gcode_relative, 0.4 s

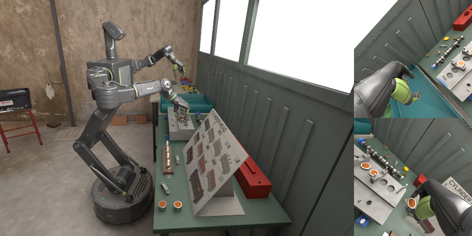R 511 -171 998, 3 2 -100, 93 36 4, 15, tips 15 25 124, 16 65 126, 7 44 64, -10 41 57, -22 40 52. L 410 329 1140, 1 0 -100, -100 -1 -1, 25, tips 15 -19 124, 15 -75 125, 6 -44 74, -10 -40 66, -21 -39 60. Base. Camera 620 -1093 1403, -14 91 -40, 99 16 3

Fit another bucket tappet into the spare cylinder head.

T1 G91 G1 X2.4 Y50.5 Z59.0 A-0.1 B0.3 C-3.3 S0.6
T1 M100 (middle) 0.0 1.0 -0.4
T1 M100 (ring) 0.1 0.8 -1.0
T2 G91 G1 X-0.3 Y-0.3 Z0.2 A0.0 B0.0 C0.0 S25.4
